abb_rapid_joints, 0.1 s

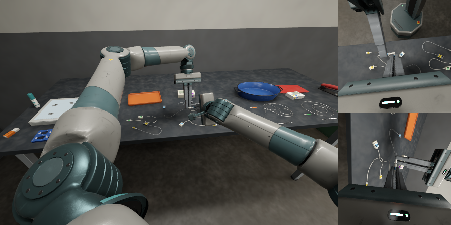R joints 82 -15 -90 78 -141 46 -41, 605 430 963, 45 72 -53, 24 48 85, 7. L joints 104 60 -109 72 122 -95 70, 587 470 958, -23 -37 -90, -85 52 1, 5. Torso joints 651. Camera 112 70 1390, 52 60 -61, 76 -65 0
T_ROB_R: MoveAbsJ [81.5,-15.0,-90.1,78.0,-140.8,46.1,-40.6], vmax, fine, tool0;
T_ROB_R: g_MoveTo 6.9;
T_ROB_L: MoveAbsJ [103.8,59.9,-108.6,72.5,122.5,-95.2,70.2], vmax, fine, tool0;
T_ROB_L: g_MoveTo 5.1;
Set_torso [651.4];

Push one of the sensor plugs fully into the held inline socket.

T_ROB_R: MoveAbsJ [81.4,-15.2,-90.0,78.2,-139.9,45.2,-41.1], vmax, fine, tool0;
T_ROB_R: g_MoveTo 0.5;
T_ROB_L: MoveAbsJ [104.3,60.5,-108.8,73.2,122.3,-95.7,71.7], vmax, fine, tool0;
T_ROB_L: g_MoveTo 0.0;
